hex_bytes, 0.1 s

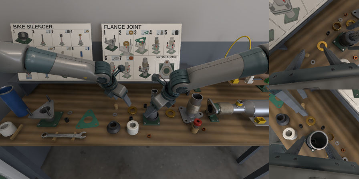R 91 518 455, -28 92 28, 71 0 70, 80. L -65 512 519, 24 91 33, 82 0 -57, 80. Base. Head 0 40. Camera 594, 0 64 77, 100 0 0

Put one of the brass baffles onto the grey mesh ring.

78C86E70A7E77B9826601828867855800800800607800800800800800
